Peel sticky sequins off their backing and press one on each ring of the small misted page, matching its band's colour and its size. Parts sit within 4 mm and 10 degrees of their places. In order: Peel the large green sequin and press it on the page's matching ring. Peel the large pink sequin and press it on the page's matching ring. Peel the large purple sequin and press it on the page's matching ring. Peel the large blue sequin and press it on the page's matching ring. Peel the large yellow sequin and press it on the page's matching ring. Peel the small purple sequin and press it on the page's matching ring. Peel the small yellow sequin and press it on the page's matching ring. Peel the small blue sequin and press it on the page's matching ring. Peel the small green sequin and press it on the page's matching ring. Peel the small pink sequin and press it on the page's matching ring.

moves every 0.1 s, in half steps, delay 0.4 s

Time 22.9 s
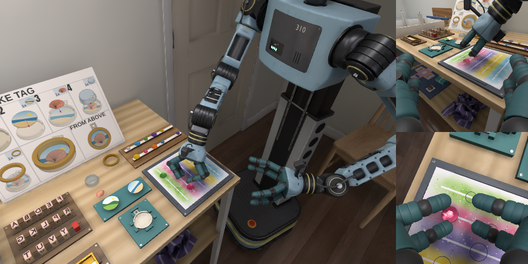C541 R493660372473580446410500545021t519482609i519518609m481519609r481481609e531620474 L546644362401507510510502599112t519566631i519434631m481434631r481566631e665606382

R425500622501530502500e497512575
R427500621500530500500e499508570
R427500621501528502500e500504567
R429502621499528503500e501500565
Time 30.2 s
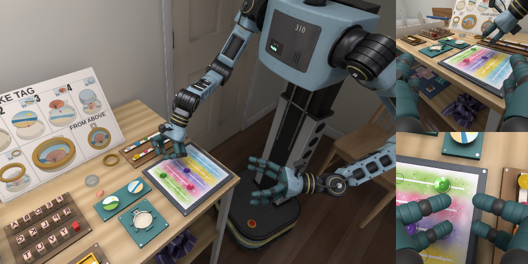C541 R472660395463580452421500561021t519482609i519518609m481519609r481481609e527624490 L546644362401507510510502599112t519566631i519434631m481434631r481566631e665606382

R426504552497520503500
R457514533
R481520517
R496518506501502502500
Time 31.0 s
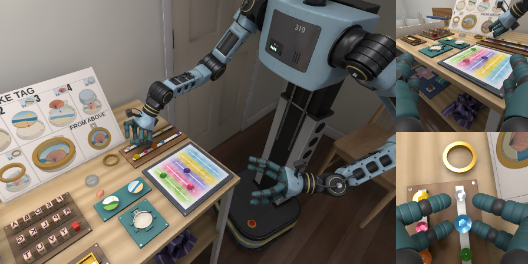C541 R443662414450577460438501578021t519482609i519518609m481519609r481481609e520621494 L546644362401507510510502599112t519566631i519434631m481434631r481566631e665606382

Rt500505500i500495500m500495500r500505500
hold
Rt500505500i500495500m500495500r500505500
Rt500505500i500495500m500495500r500505500
Rt500505500i500495500m500499500r500501500
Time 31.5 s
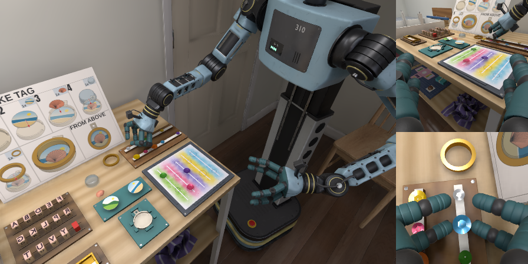C541 R443663414450577461438500579020t519482609i519518609m481519609r481481609e520621494 L546644362401507510510502599112t519566631i519434631m481434631r481566631e665606382

Rt500505500i500495500
Rt500505500i500495500m500500499r500500499
Rt500505500i500495500
Rt500500499i500499499m500497498r500503498
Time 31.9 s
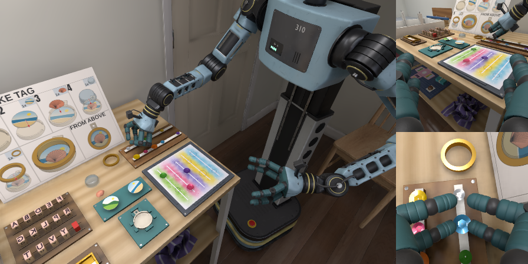C541 R443663414450577461438500579007t519489609i519512609m481514610r481485610e520621494 L546644362401507510510502599112t519566631i519434631m481434631r481566631e665606382

Rt500501498i500497497m500495497r500505497
Rt500500498i500499498m500496498r500504498
Ri500498498m500495498r500505498
R501496502i500500499m500496498r500504498
R501488502
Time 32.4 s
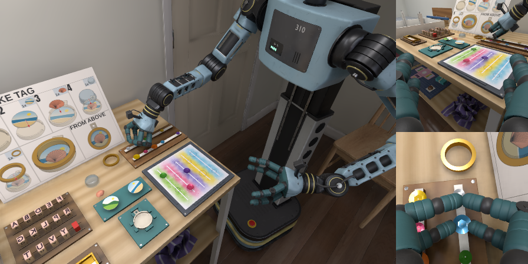C541 R443663414450577461438500579000t519493609i519507609m481514609r481485609e520621494 L546644362401507510510502599112t519566631i519434631m481434631r481566631e665606382

R513482499500498500500
R534478494500494500500
R564482488502488499500t500502499i500496498m500493496r500506496
R594490482503482497500t500504498i500494496m500490494r500509494
R613494479505478496500e532520526
R623498477505476496500t500500499i500499499m500495497r500505497
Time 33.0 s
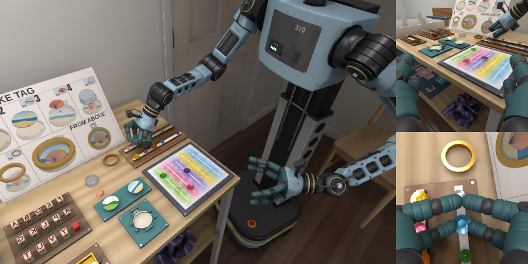C541 R443662414450577461438500579000t519493608i519507608m481514610r481485610e520621494 L546644362401507510510502599112t519566631i519434631m481434631r481566631e665606382

R625500478505474496500t500499500i500501500m500496498r500504498
R627502478504474494500t500499500
R627504478504474494500
R627506478504476494500t500501500i500498499m500495497r500505497
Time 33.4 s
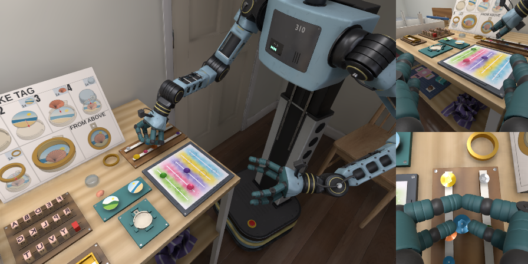C541 R457659411454578458431499573000t519494608i519506607m481514610r481485610e525624498 L546644362401507510510502599112t519566631i519434631m481434631r481566631e665606382

R617510480504478494500t500503498i500495497m500492495r500508495
R599514483505480496500t500504498i500494496m500490494r500510494e524508505
R571518488503486497500t500502498i500496497m500492495r500508495
R539522495t500499501i500501501m500496498r500504498
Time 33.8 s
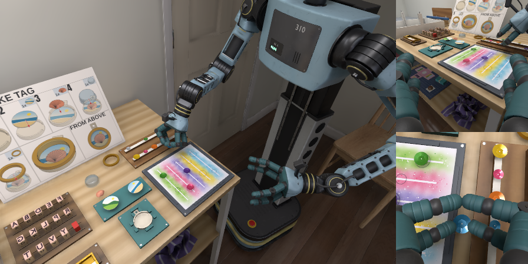C541 R478660407463580454421499562000t519493608i519507608m481514610r481485610e531627501 L546644362401507510510502599112t519566631i519434631m481434631r481566631e665606382

R515520500499496498500
hold
R501504502i500499500
Rt500502498i500497497m500493495r500506496
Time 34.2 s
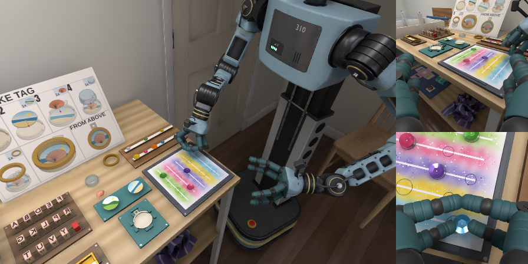C541 R496662404470582452415499552000t519494608i519506607m481514610r481485610e536629502 L546644362401507510510502599112t519566631i519434631m481434631r481566631e664606382

Rt500504496i500494495m500490493r500509493
Rt500504497
Rt500501500i500499500m500495497r500505497
R501502502t500499501i500501501m500496498r500504498
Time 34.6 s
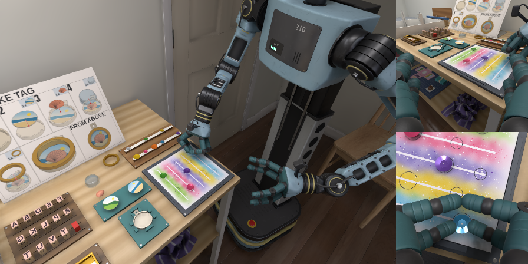C541 R498664404471582451414500551000t519493609i519507608m481514610r481485610e537630503 L546644362401507510510502599112t519566631i519434631m481434631r481566631e664606382

R501506502
R501508502
R501508502
Rt500502499i500497498m500493496r500506496
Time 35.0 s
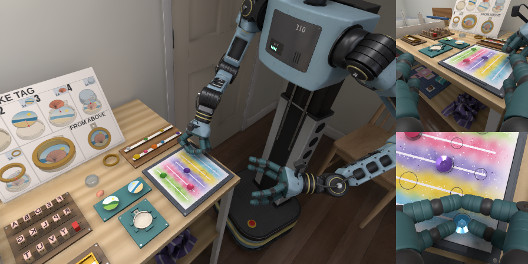C541 R498664404471582451414500551000t519494608i519506607m481514610r481485610e537630503 L546644362401507510510502599112t519566631i519434631m481434631r481566631e664606382

Rt500504497i500494496m500491493r500509494
Rm500490493
Rt500501499i500499499m500495496r500505497
Rt500500501i500501501m500496498r500504498
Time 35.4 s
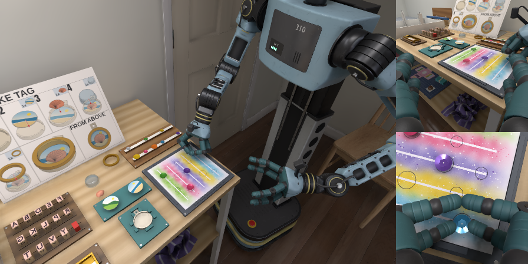C541 R498665404471582451414500551000t519493608i519507608m481514610r481485610e537630503 L546644362401507510510502599112t519566631i519434631m481434631r481566631e664606382

Rt500499501
Rt500498500i500502500m500497498r500503498
Rt500495501i500505501m500500499r500500499
Rt500491501i500509501m500503500r500497500
R499500503t500490501i500510501m500504500r500496500
R499492503t500493500m500504500r500496500
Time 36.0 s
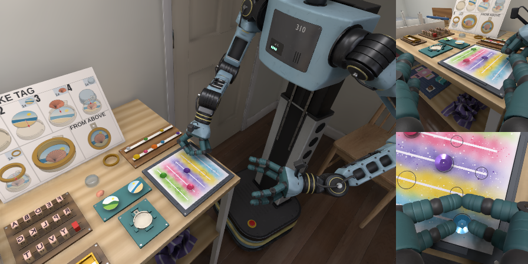C541 R498666404471582451414500551000t519493609i519507608m481514610r481485610e537630503 L546644362401507510510502599112t519566631i519434631m481434631r481566631e664606382

R501476502m500503500
R489466500500502500500m500501500
R469466498498504501500
R439474493496510502500
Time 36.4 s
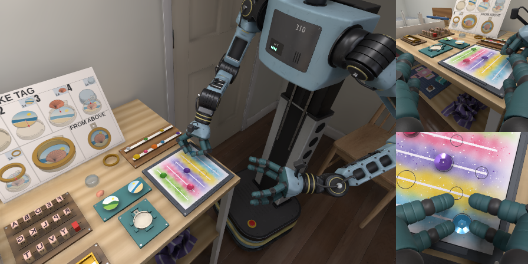C541 R498666404471582451414500551016t519483609i519516609m481517609r481483609e537630503 L546644362401507510510502599112t519566631i519434631m481434631r481566631e664606382

R412484491495514504500
R393492488495516504500e458482467
R385496489495518504500e453478465
R382496488493518505500
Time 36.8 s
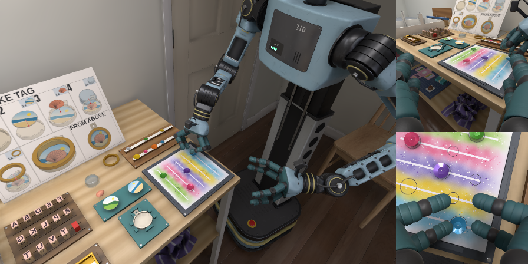C541 R495661403470582451415500552021t519481609i519518609m481519609r481481609e536629502 L546644362401507510510502599112t519566631i519434631m481434631r481566631e665606382

R381496489494518507500
R382496488494518507500
R382498488494518507500
R392498491493518505500
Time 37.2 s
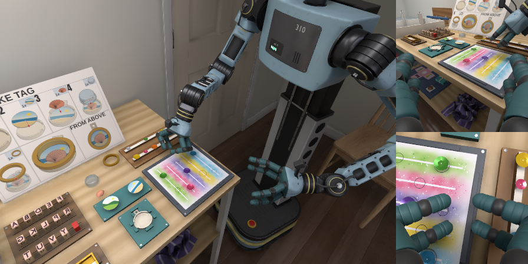C541 R477660400464580452420500560021t519481609i519518609m481519609r481481609e530626496 L546644362401507510510502599112t519566631i519434631m481434631r481566631e665606382

R408500493495514504500
R436506496497510503500
R467518499
R488522503
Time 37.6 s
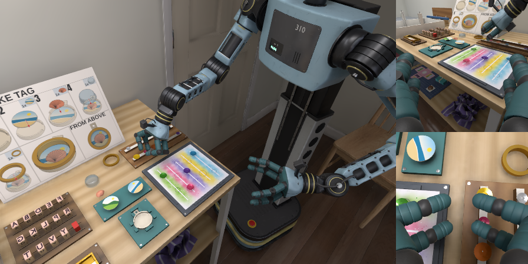C541 R456660398457578454427500568021t519481609i519518609m481519609r481481609e523621488 L546644362401507510510502599112t519566631i519434631m481434631r481566631e665606382

R497514503499502503500
hold
hold
hold
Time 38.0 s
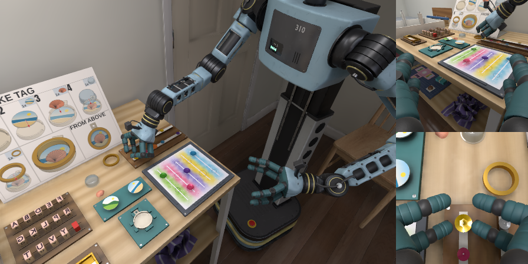C541 R446662396454577455430500572021t519481609i519518609m481519609r481481609e518616482 L546644362401507510510502599112t519566631i519434631m481434631r481566631e665606382

Rt500505500i500495500m500495500r500505500
hold
Rt500505500i500495500m500495500r500505500
Rt500505500i500495500m500495500r500505500
Rt500505500i500495500m500499500r500503500
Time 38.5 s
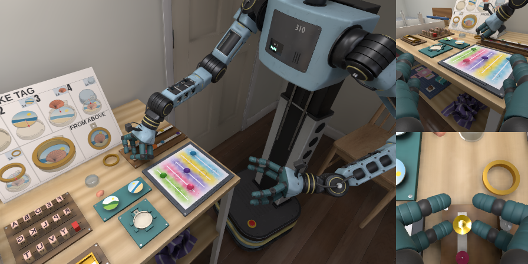C541 R446663396453576455431500572021t519481609i519518609m481519609r481481609e518616481 L546644362401507510510502599112t519566631i519434631m481434631r481566631e665606382

Rt500505500i500495500m500500499r500500499
Rt500505500i500495500r500500499
Rt500505500i500495500
Rt500500499i500499499m500498499r500502499
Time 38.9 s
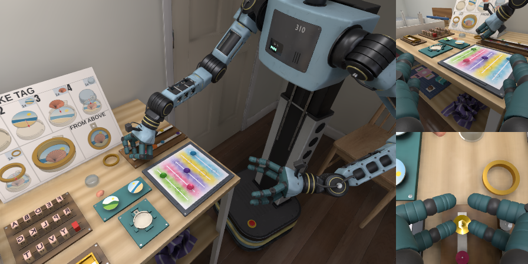C541 R446663396453576455431500572009t519487609i519513609m481515610r481485609e518616481 L546644362401507510510502599112t519566631i519434631m481434631r481566631e665606382

Rt500501498i500498497m500495498r500505498
Rt500500499i500499498m500497499r500503499
Rt500502498i500497497m500494497r500506497
R501496502
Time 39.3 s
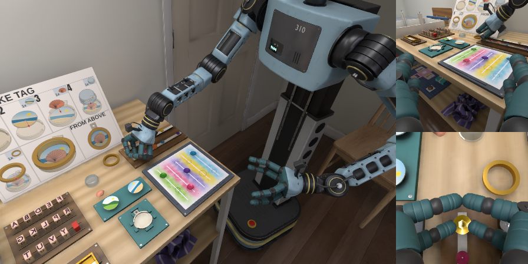C541 R446663396453576455431500572000t519493609i519507609m481515609r481485609e518616481 L546644362401507510510502599112t519566631i519434631m481434631r481566631e665606382

R501488502t500500499i500500499m500497498r500503498
R513480499500498500500t500499500
R533476495500494500500
R561482485502488499500t500501500i500498499m500495497r500504497e513516516
R588490478501482497500t500503498i500495497m500492495r500507495
R606496473503478497500t500504498i500494496m500491494r500509494
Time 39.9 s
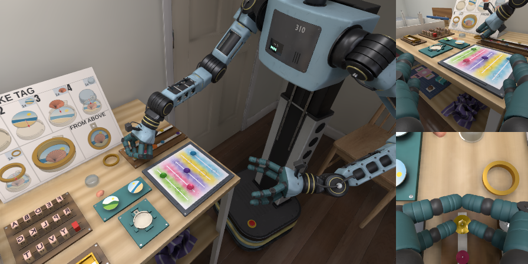C541 R446662396453576455431500572000t519493608i519507608m481515610r481486609e518616481 L546644362401507510510502599112t519566631i519434631m481434631r481566631e665606382

R616500471503476497500t500502499i500496498m500493496r500507496
R617500469505476496500t500499501i500501501m500497498r500503498
R619500468505476496500
R620500470503476497500
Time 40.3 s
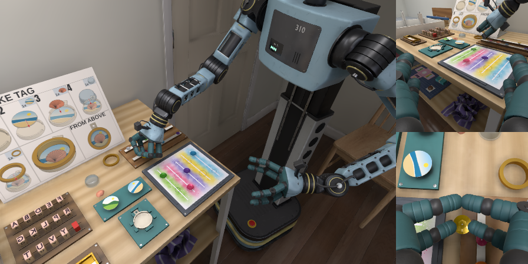C541 R456659394457577453426499567000t519494607i519506607m481515610r481486609e521619484 L546644362401507510510502599112t519566631i519434631m481434631r481566631e665606382

R620500470503476497500e529514503
R620502470503476497500t500502498i500497497m500494496r500506496
R620506470505476496500t500504497i500494495m500491494r500509494
R610510474505478496500
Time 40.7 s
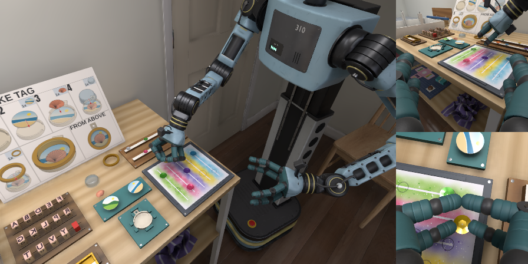C541 R476659389465579450417499556000t519493608i519507608m481515610r481486609e527623486 L546644362401507510510502599112t519566631i519434631m481434631r481566631e665606382

R593512479503482497500t500501500i500499500m500495497r500504497
R566516486501486497500t500499501i500501501m500497498r500503498
R536520494
R513520499
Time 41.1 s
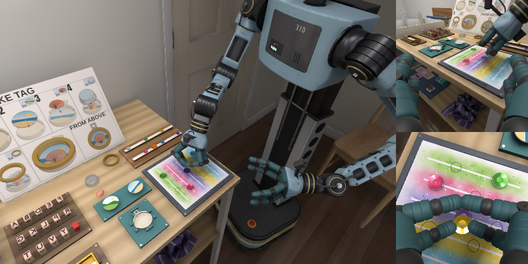C541 R497660383473580447410499544000t519494607i519506607m481515610r481486609e532625486 L546644362401507510510502599112t519566631i519434631m481434631r481566631e665606382

hold
R501504502t500502498i500497498m500494496r500506496
Rt500504497i500494496m500491494r500509494
hold
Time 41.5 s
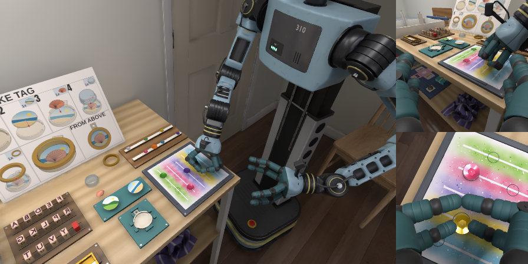C541 R508663381478581446407499538000t519493608i519507608m481515610r481486609e536627485 L546644362401507510510502599112t519566631i519434631m481434631r481566631e665606382

Rt500501500i500499499m500495497r500504497
Rt500499501i500501501m500497498r500503498
R498502501
R497506499
R500508500
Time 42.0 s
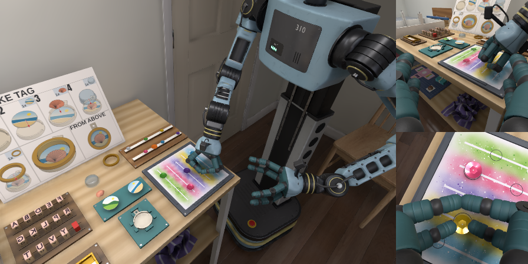C541 R508664381478581446407500537000t519494607i519506607m481515610r481486609e537627485 L546644362401507510510502599112t519566631i519434631m481434631r481566631e665606382

R500508500t500502498i500497497m500494496r500506496
R501506502t500504497i500494496m500491494r500509495
Ri500494496r500509494
Rt500501500i500499500m500495497r500504498
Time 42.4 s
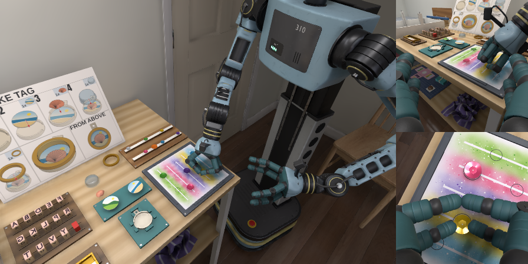C541 R508665380478581446407500537000t519493608i519507608m481515610r481486609e537627485 L546644362401507510510502599112t519566631i519434631m481434631r481566631e665606382

Rt500499500i500501500m500497498r500503498
Rt500499500i500502500
Ri500501500
Rr500503499
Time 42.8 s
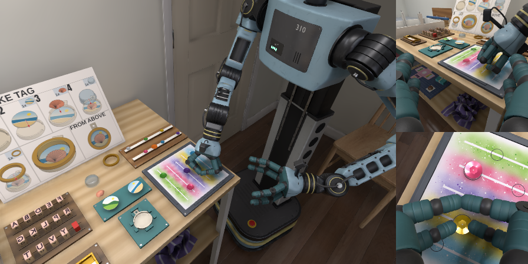C541 R508665380478581446407500537000t519494607i519505607m481515609r481486609e537627484 L546644362401507510510502599112t519566631i519434631m481434631r481566631e665606382

R501500502t500496501i500504501m500500499r500500499
Rt500491501i500509501m500502500r500497500
Rt500490501i500510501m500503500r500496500
R502492504m500503501r500496501
R502476504m500503500
R495466515500502500500m500501500r500499500
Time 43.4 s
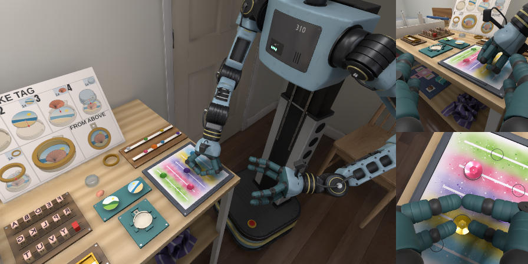C541 R508666380478581446407500537000t519492608i519508608m481515609r481486609e537627484 L546644362401507510510502599112t519566631i519434631m481434631r481566631e665606382

R485464532500508500500e490502524
R471474560498514501500
R456486587498520501500
R449494606498526501500
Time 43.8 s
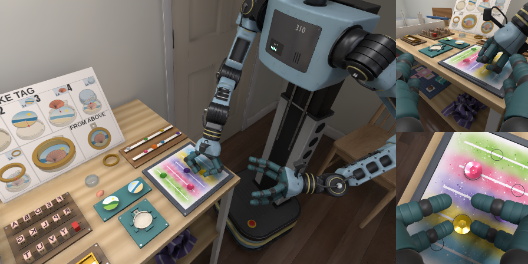C541 R508665380478581446407500537019t519482609i519517609m481518609r481482609e537627485 L546644362401507510510502599112t519566631i519434631m481434631r481566631e665606382

R444498614498528501500
R442500615498528501500e507508584
R442500615499528503500e504502583
R441500618501528502500
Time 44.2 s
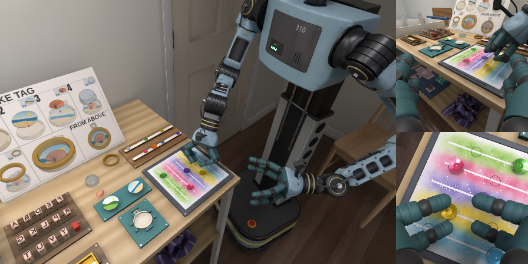C541 R503660388475581447410500543020t519482609i519518609m481518609r481482609e536628491 L546644362401507510510502599112t519566631i519434631m481434631r481566631e665606382

R442502617501530502500
R448504608501526502500
R456506592499524503500
R469510565499516503500
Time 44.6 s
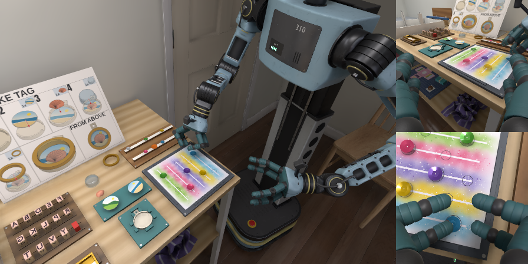C541 R493659408466580451418501557020t519482609i519518609m481518609r481482609e537630506 L546644362401507510510502599112t519566631i519434631m481434631r481566631e665606382

R483520537
R494522516500504500500
hold
R501508502
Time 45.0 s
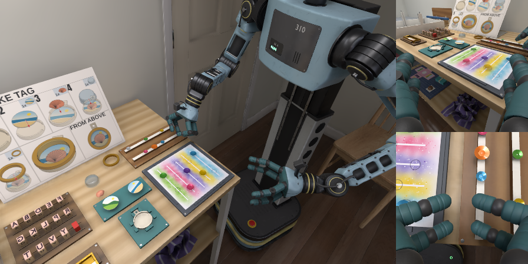C541 R483660426458580456428500569020t519482609i519518609m481518609r481482609e539629518 L546644362401507510510502599112t519566631i519434631m481434631r481566631e665606382

hold
hold
hold
Rt500505500i500495500m500495500r500505500
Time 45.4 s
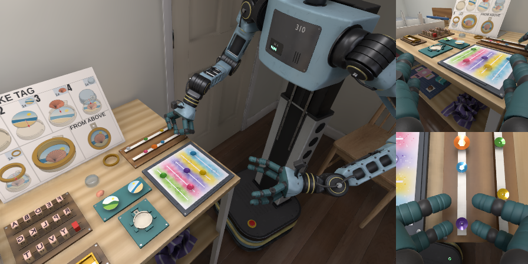C541 R481663430456579458431500572020t519482609i519518609m481518609r481482609e540628521 L546644362401507510510502599112t519566631i519434631m481434631r481566631e665606382

hold
Rt500505500i500495500m500495500r500505500
Rt500505500i500495500m500495500r500505500
Rt500505500i500495500m500495500r500505500
Rt500505500i500495500m500495500r500505500
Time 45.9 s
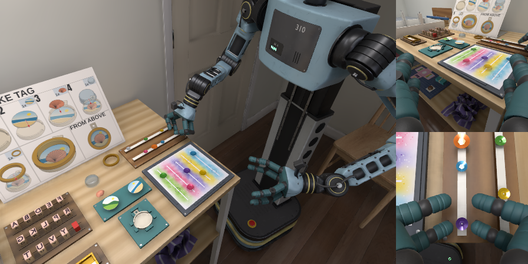C541 R481663430456579458431500572018t519483609i519517609m481517609r481482609e540628521 L546644362401507510510502599112t519566631i519434631m481434631r481566631e665606382

Rt500505500i500495500m500495500r500505500
Rt500505500i500495500m500500499r500500499
R498500501t500500499i500499499m500498498r500502498
Rt500500498i500499498m500497497r500503497
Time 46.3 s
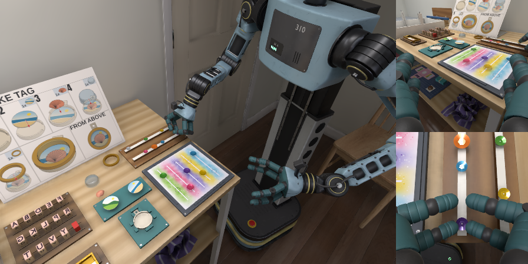C541 R481663430456579458431500572005t519490609i519511609m481511609r481489609e540628521 L546644362401507510510502599112t519566631i519434631m481434631r481566631e665606382

hold
R501496502t500501499i500498498m500495497r500505497
R503492501e493498503
R503486501i500499500m500497498r500503498
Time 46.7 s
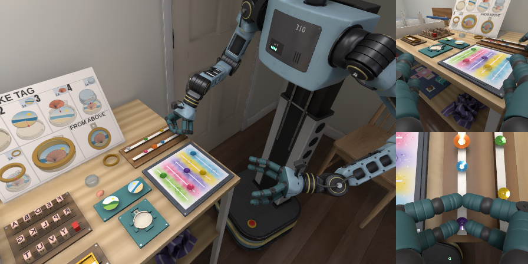C541 R481663430456580458431500572000t519494610i519507609m481511610r481489610e540628521 L546644362401507510510502599112t519566631i519434631m481434631r481566631e665606382

R501482497
R501482476502496499500
R502484447502490499500i500500499
R504490412502484499500
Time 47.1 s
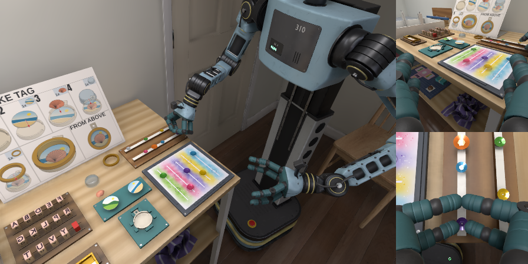C541 R481663430456579458431500572000t519493608i519507608m481511609r481489609e540628521 L546644362401507510510502599112t519566631i519434631m481434631r481566631e665606382

R506494383501480497500
R506500368501478497500i500498499m500495497r500505497
R507504365501478497500t500503498i500495497m500493495r500508495e462484392
R507508382500480500500t500504497i500494496m500491494r500509494
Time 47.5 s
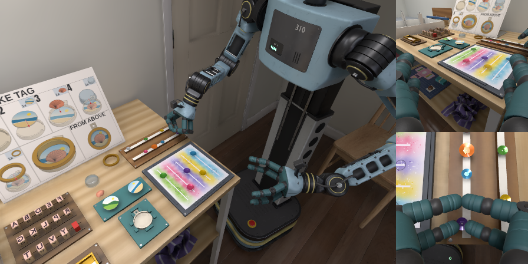C541 R481660427457580457429500571000t519493608i519507608m481511609r481489609e538629518 L546644362401507510510502599112t519566631i519434631m481434631r481566631e665606382

R507512406500484500500t500501499i500499499m500495497r500505497
R505516444500488500500t500499500i500501500m500497498r500503498
R503518475
R502514495
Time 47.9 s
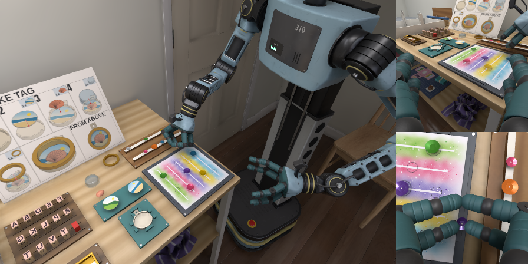C541 R482660405464581454421500562000t519494608i519507608m481511609r481489609e532628500 L546644362401507510510502599112t519566631i519434631m481434631r481566631e665606382

Rt500501500i500498499m500495497r500505497
Rt500503498i500495497m500492495r500507495
Rt500504498i500494496m500491494r500509494
Rt500502498i500496497m500493495r500507495
